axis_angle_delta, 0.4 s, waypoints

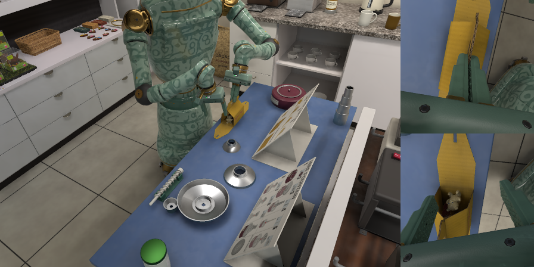R 513 -86 752, 5 21 -98, -73 -66 -18, 78. L 495 20 771, 20 -38 -90, -89 -46 0, 1. Base. Camera 1378 -626 1486, -68 36 -64, 51 86 -6

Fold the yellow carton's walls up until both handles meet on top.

right position: 2.9 1.0 -0.3; rotation: 0.24 0.72 -0.65 21.3
left position: 0.0 0.0 -0.3; rotation: -0.26 -0.92 -0.28 0.1; gripper: 0.1
base: 0.1 0.0 0.0
